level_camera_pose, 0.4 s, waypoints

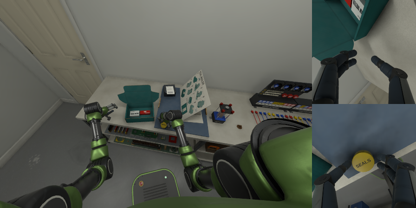R 70 810 409, 0 100 0, 77 0 -64, 60, tips 0 -39 145, 12 39 147, -12 39 147. L -354 713 503, 35 63 69, -62 71 -33, 33, tips 0 26 146, 12 -25 147, -12 -25 146. Base. Head -12 52. Camera 843, 0 79 62, 100 0 0
R517703352500600500577500436060t500500500i500500500m500500500 L412678376535563569438571467033t500500500i500500500m500500500 B500500500 E500500

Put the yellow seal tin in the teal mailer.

R518704352500600500577500436035t500508500i500492500m500492500 L412678376535563569438571467034 E501500
